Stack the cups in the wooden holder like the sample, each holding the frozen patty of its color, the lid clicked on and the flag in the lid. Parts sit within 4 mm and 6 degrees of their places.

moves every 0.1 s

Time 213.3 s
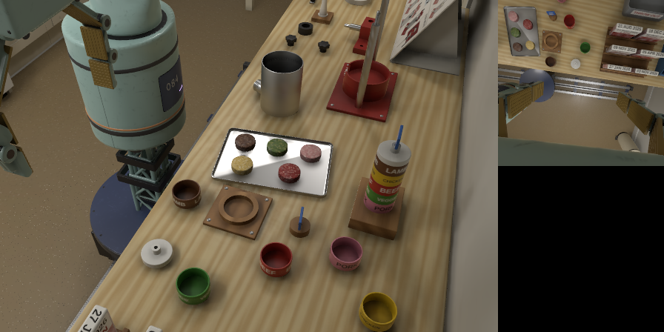C545 R439599368500600500465500406176e429452467

R500500500500500500460
R508502500500502500460
R521505501500505500460
R536509501500507500460
R545512501500508500460
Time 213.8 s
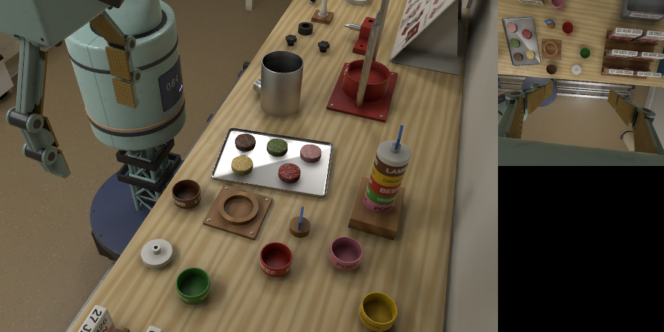C545 R450602368500600500458500409135e432452466

R550515501500509500460
R550516501500510499460
R549515501500510499463
R549516501500509498500
R550517501499509498500
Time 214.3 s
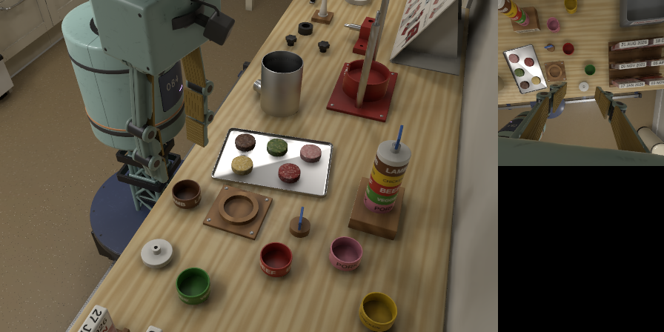C545 R477611369498600500442499419076e445457459

R549518501499510498500
R549519501500510498500
R548520501500509498500
R548521501500509498500
R548522502499509498500
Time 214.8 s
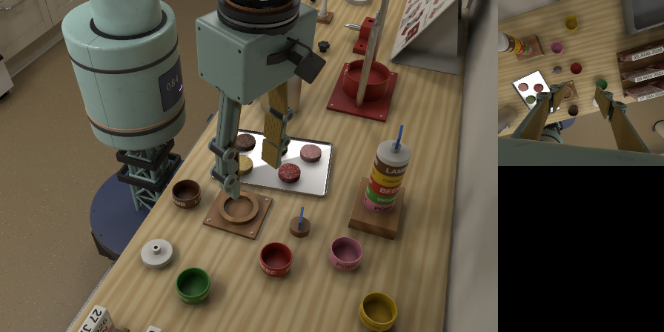C545 R503621369498600501428499430076e460464452

R548523500499510498500
R547524501500510498500
R544527501500509498500
R543529501499509498500
R542531501499510498500
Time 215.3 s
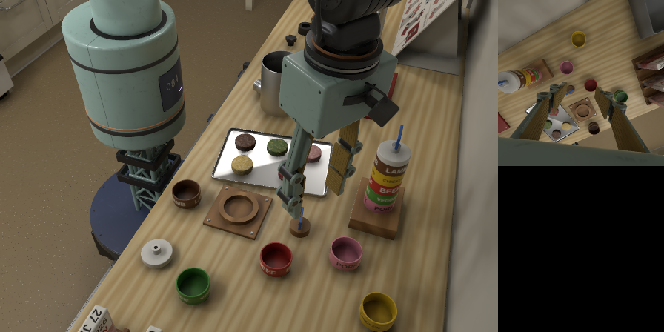C545 R528636370498600501417498445076e477474445

R540533500499510498500
R535538500499509498500
R530541500499509497500
R521540500499510497500
R512535500499510498500
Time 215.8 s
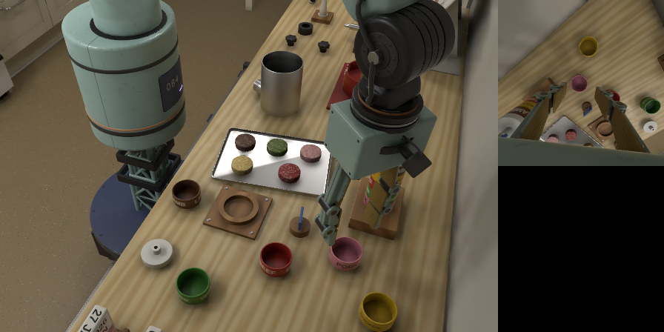C545 R544656370498600501408499461076e492487437

R505525500499508498500
R502516499499505498500
R499508499
hold
hold
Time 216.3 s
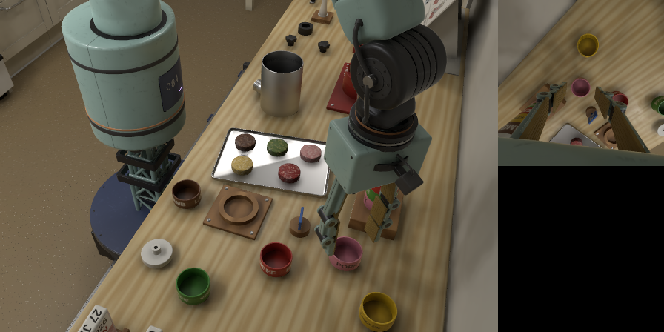C545 R544662370500600500406500467076e495492434

hold
R500502500
R500511501
R499520502
R499522501
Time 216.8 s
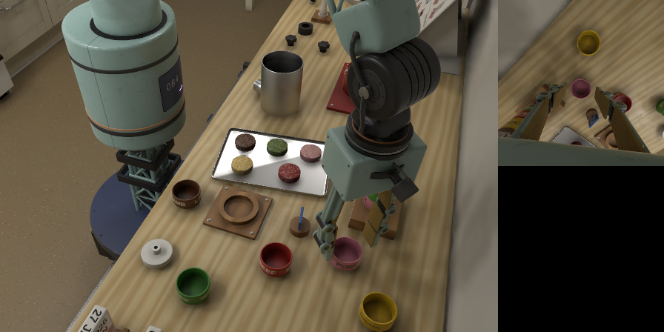C545 R544668371500600500406500467076e496494432

R499516500500500500491
R500511499
R501507500
hold
hold
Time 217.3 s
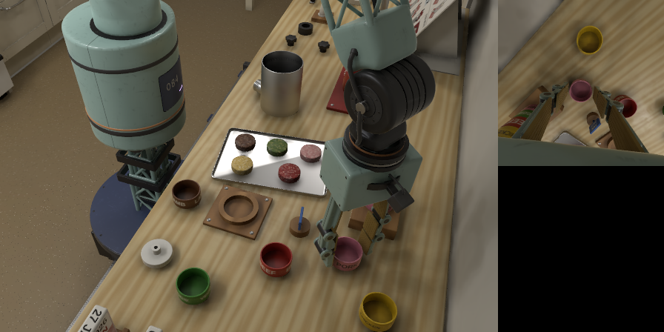C545 R544672371500600500406500467067e498497430

hold
R500500500500500500486
hold
hold
hold
R499500500500500500495
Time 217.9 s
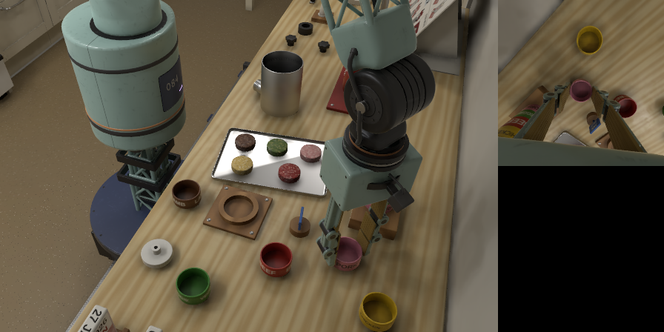C545 R544672371500600500406500467057e498497430

hold
R500500500
hold
hold
R499489500500499500500
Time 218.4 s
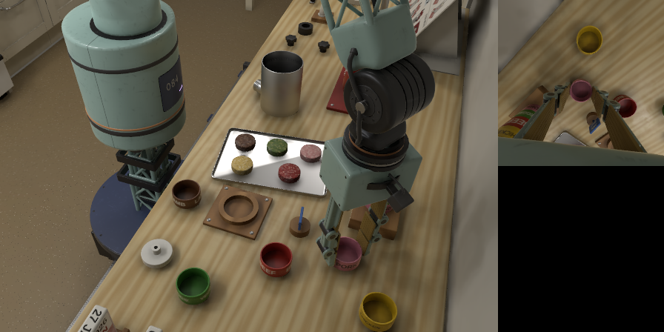C545 R544672371500600500406500467057e498497430

R496478502500498500500
R487468507500497500500
R478467513500496500500
R466472519501496500500
R459481523501496501500
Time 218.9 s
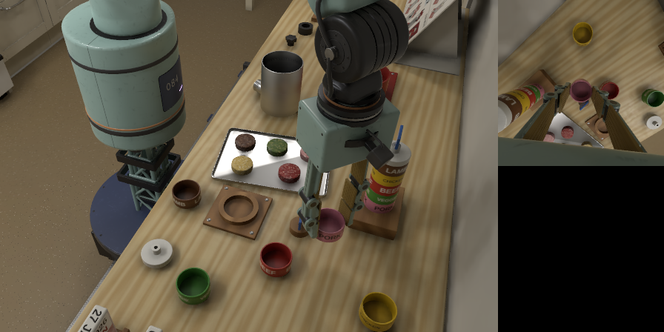C545 R532657377502600498408501461057e488483439

R455492525502496502500
R454497526502496502500
R454503526502496502500
R454506526501496502500
R455511525501496502500
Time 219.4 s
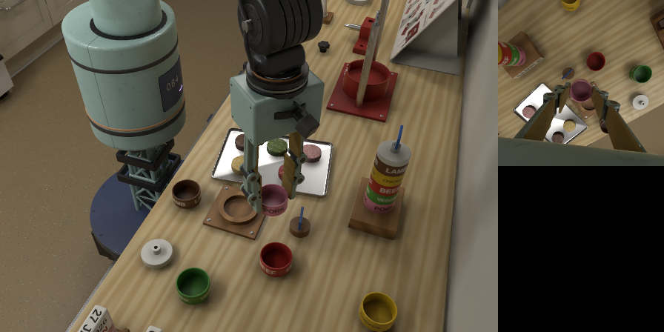C545 R508657391501600499411501454057e475473445

R457514524501496502500
R466517519502496502500
R477518513501496502500
R488515506
R496512502501499501500
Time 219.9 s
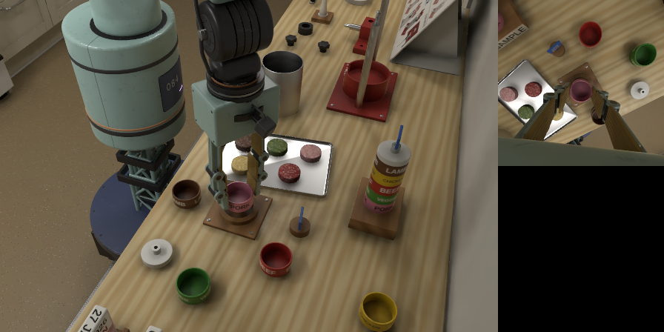C545 R495665398501600499414500448057e470473442

R500506500
hold
hold
hold
hold
R500501500
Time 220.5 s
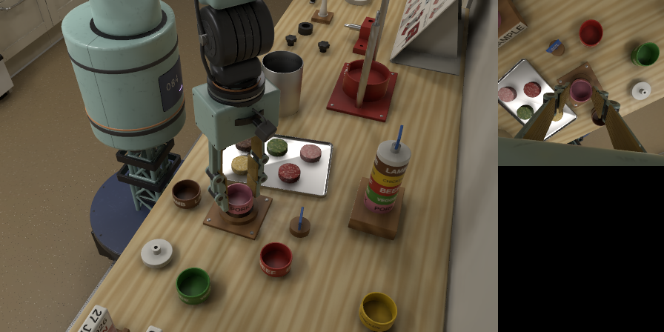C545 R495666398500600500414500448057e471474441

R501503500
R501504500
R500504500
R500504500
R500505500
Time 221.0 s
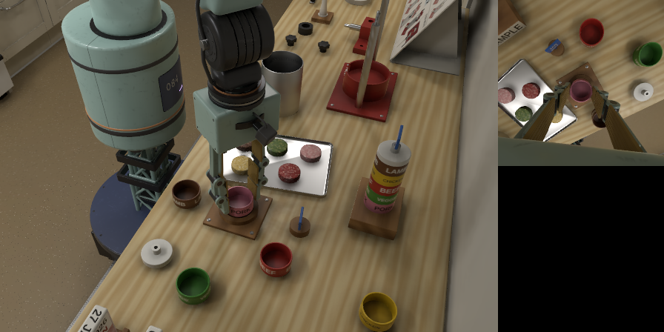C545 R495669398500600500414500448057e472475439

R500505500
R500505500
hold
R500501500
hold
hold
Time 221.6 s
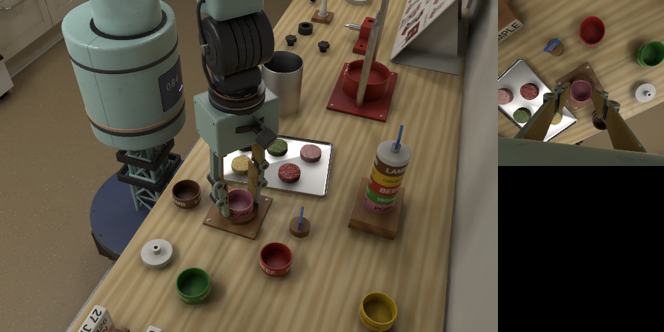C545 R495670398500600500414500448057e473477438

R500500500500500500511
hold
hold
hold
R500498500
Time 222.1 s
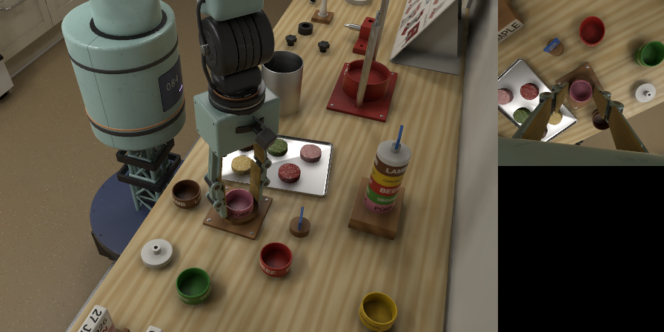C545 R495670398500600500414500448068e473477438

R500490500500498500500
R502480503500497500500
R511476512500496500500
R522479522500496500496
R531487531500496501500
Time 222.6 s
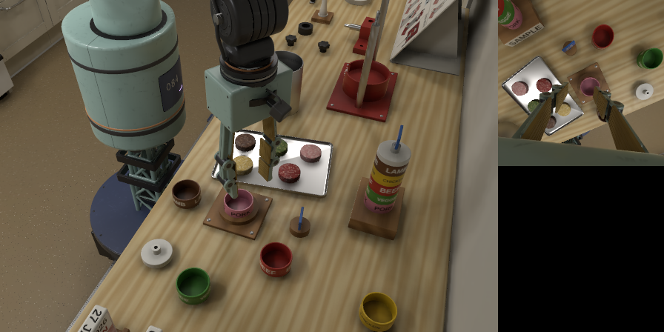C545 R500661403500600500417500444068e472470447

R534493535500496500500
R535498536501496500500
R535500536501496499500
R536502536501496499500
R534504536502495499500
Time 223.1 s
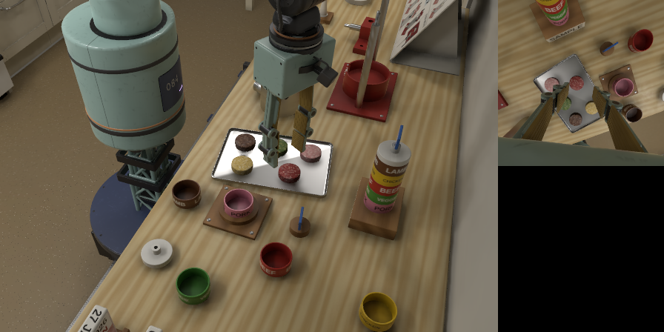C545 R520660424499600498422498437064e485468461

R534507535502495499500
R533510534502496499500
R527512528502496499500
R520514520502496498500
R510513511502497498500
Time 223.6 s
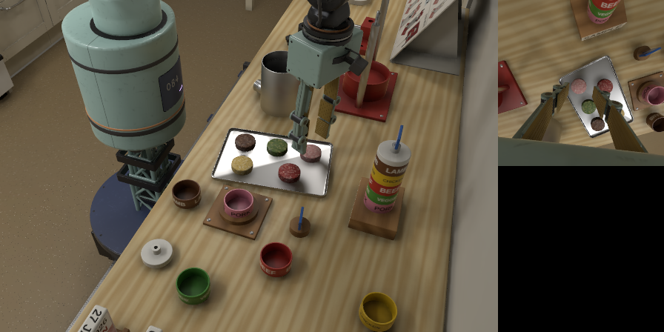C545 R534665438499600499428499431064e498472468

R503510504
R500506500
hold
hold
hold
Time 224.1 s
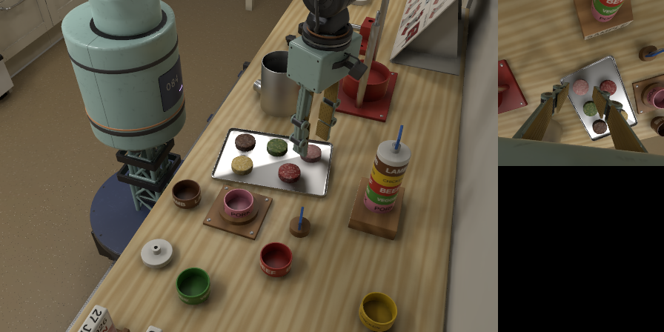C545 R535667439500600500428500431064e500473466

R500508500
R500515500500500500490
R501515500
R500508501
R500503500
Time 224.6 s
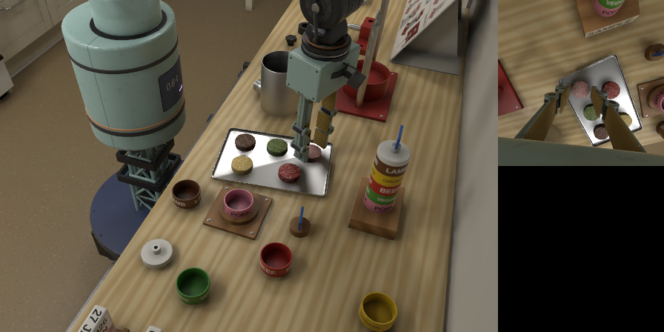C545 R535673439500600500428500431054e503477463

hold
hold
R500500500499500500487
hold
hold
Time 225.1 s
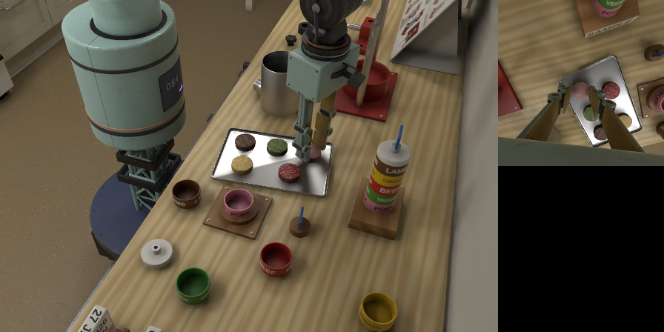C545 R535673439500600500428500431044e504477464

hold
R500500500501500500496
hold
hold
hold
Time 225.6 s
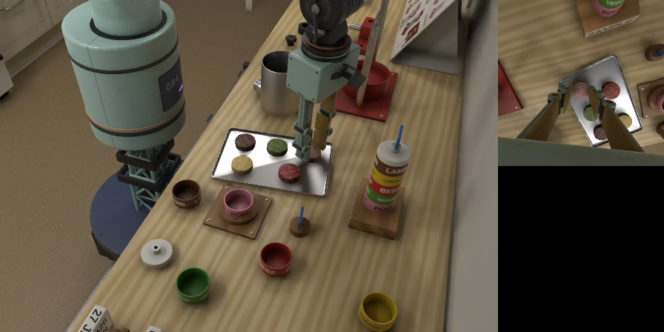C545 R535673439500600500428500431044e504477463

R497491498499502500500
R493482494499504500500
R485477485500505500500
R477480475501506500500
R470483470501507501500
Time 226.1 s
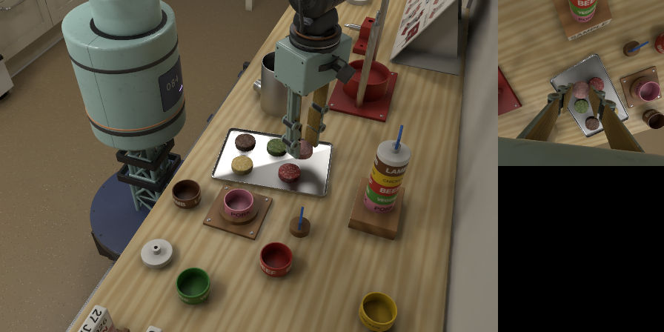C545 R527664431501600501422501437044e494471463

R468486467500507501500
R467489466499506501500
R466492466499506501500
R466494465499507502500
R467495465498507502500
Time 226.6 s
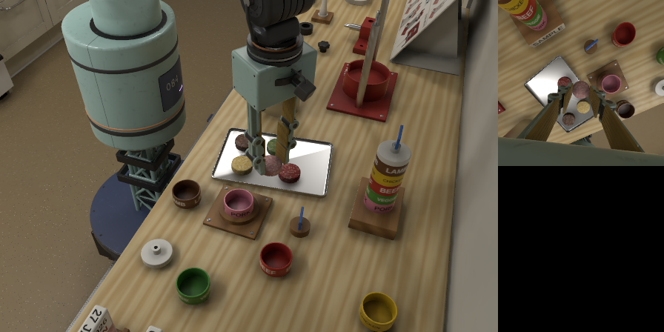C545 R509658413501600502415502447044e478468455

R467498465498507502500
R467501467498506502500
R473506472499506502500
R481509480499506501500
R491511490498505501500
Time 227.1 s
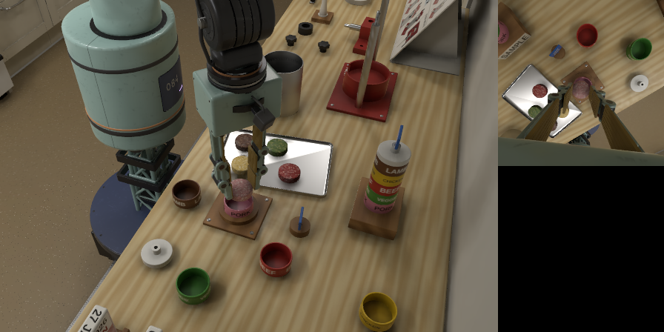C545 R495661398501600501409502458044e468470445

R497510497
R500506500499501501500
hold
hold
hold
hold
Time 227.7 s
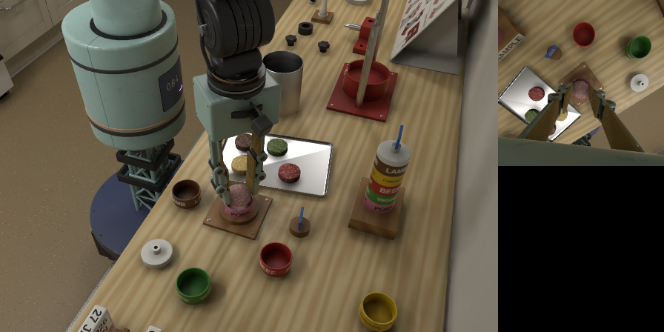C545 R495663398500600500409500459044e470472443

R500502500
R500504500
R500506500
R500506500
R500506500
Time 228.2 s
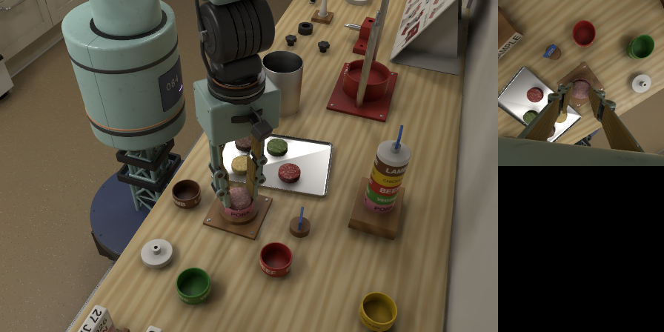C545 R495665398500600500409500459044e470473442

R500505500
R500503500
R500501500500500500522
hold
hold
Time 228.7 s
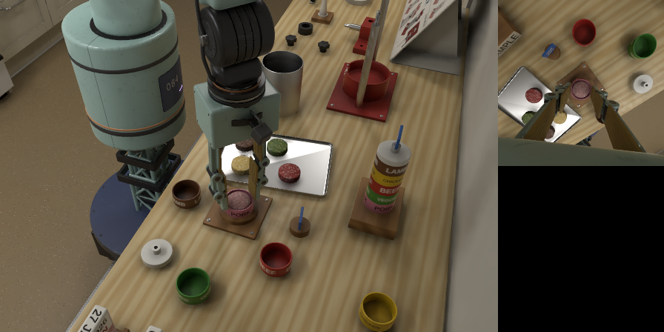C545 R495667398500600500409500459061e471474440

hold
hold
hold
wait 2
R498492495500502500510
R495485489500505500500
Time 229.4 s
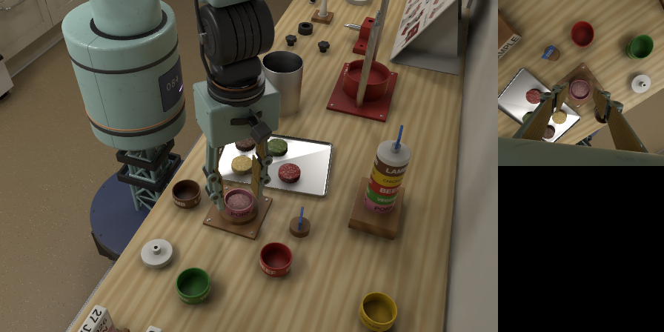C545 R494664397500600500408500461066e470474441

R490484477500507500500
R486489466500507500500
R483493458500507501500
R481495457500508501500
R481498456499508500500
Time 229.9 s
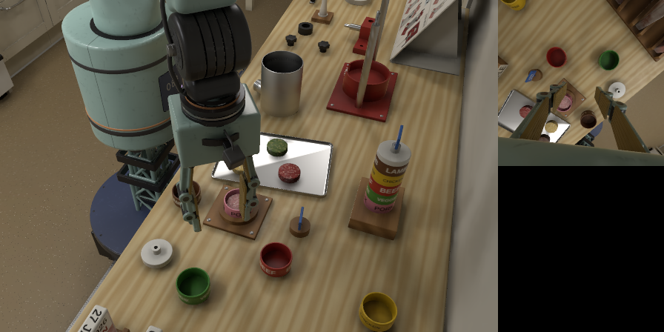C545 R486659377500600501403501475076e462474436

R481499455499508500500
R482502455499508501500
R483506457498508501500
R485509466498507501500
R489511476498507501500
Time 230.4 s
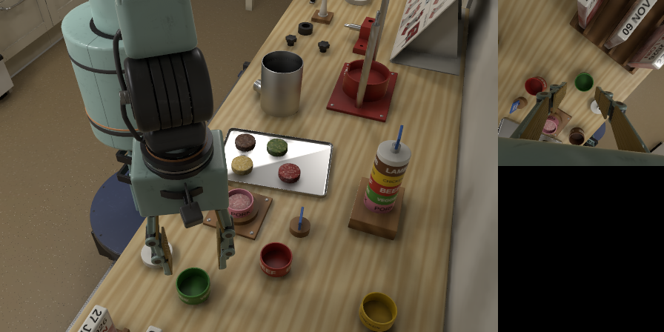C545 R477661356500600502401501489076e455482424

R495512487498505501500
R499510495498503500500
R500505500
R500502501
hold
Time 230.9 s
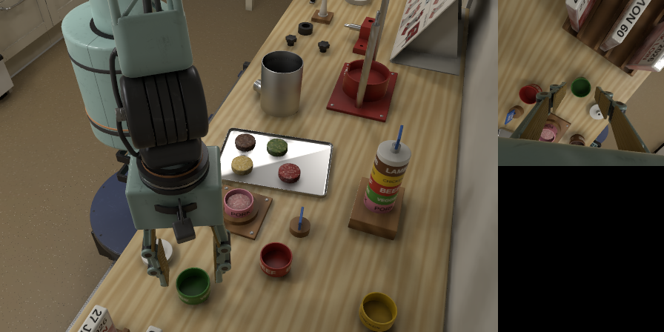C545 R476665354500600501400500493076e455485420

hold
R500508500
R500515501
R500517501
R500513501499500500491
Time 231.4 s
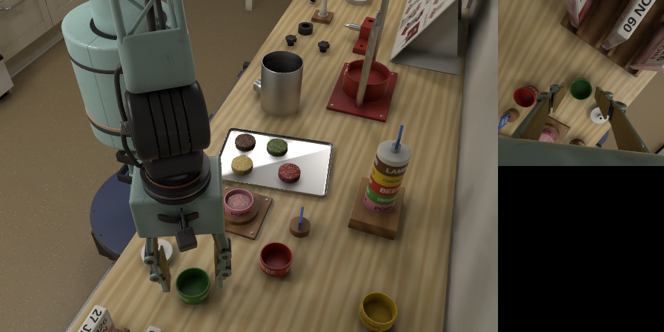C545 R476671354500600500400500493076e456488418

R500508500
R500505500
R500502500
R500501500
hold
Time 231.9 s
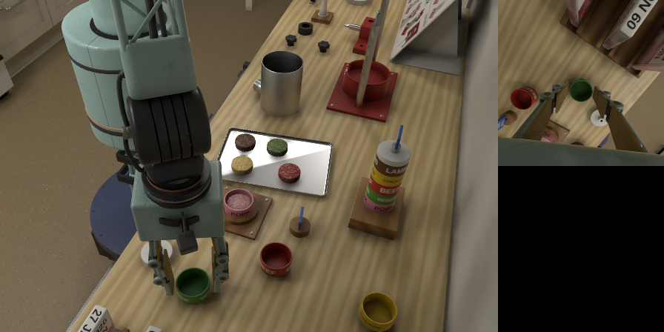C545 R476673354500600500400500493067e457489416

R500500500500500500486
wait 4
R500500500500500500495
hold
hold
R501493502500495500500
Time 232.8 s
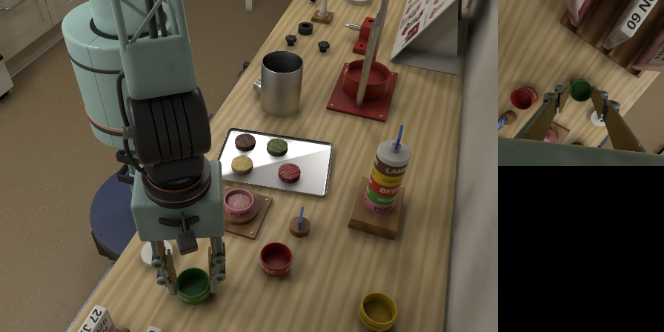C545 R476672354500600500400500492056e457489416

R502486506500489500500
R506482515500486500500
R509484522501484501500
R512485528501483501500
R513486530501483500500
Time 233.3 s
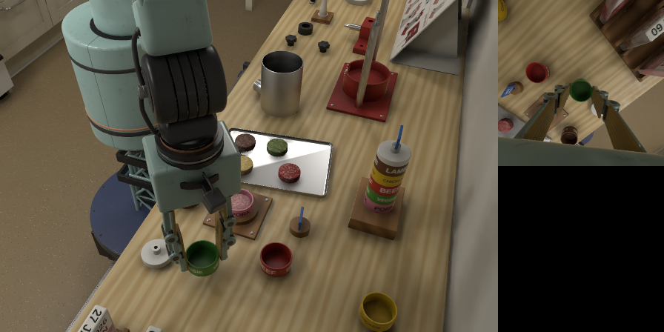C545 R480665363500600499406499467056e458481425

R513488532501483500500
R513490532502484500500
R513491532502484500500
R513492532502483500500
R514493532501483500500
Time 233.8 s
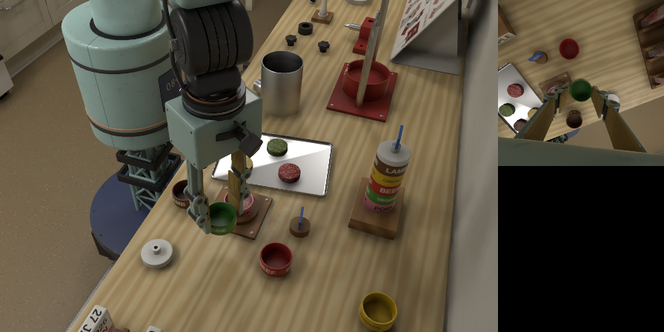C545 R488659382500600499423499436056e462473437

R514494532501483500500
R513497533502483499500
R513500531502483499500
R510504524502484500500
R507509516501484500500
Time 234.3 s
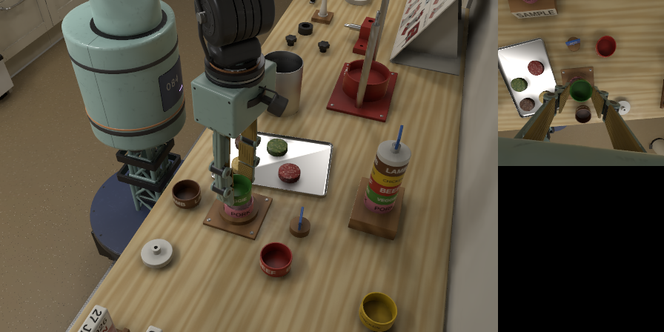C545 R494658397499600499447499415056e467469446

R503510508501488499500
R501508503501493499500
hold
R500501499
hold
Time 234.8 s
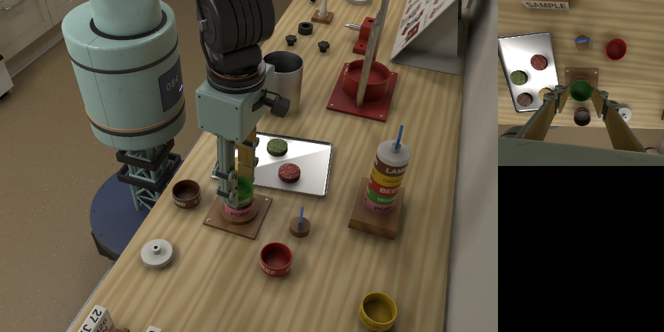C545 R495661399500600500455500411056e469471444

hold
hold
R500501499
R500503499
R500504500
R500504500
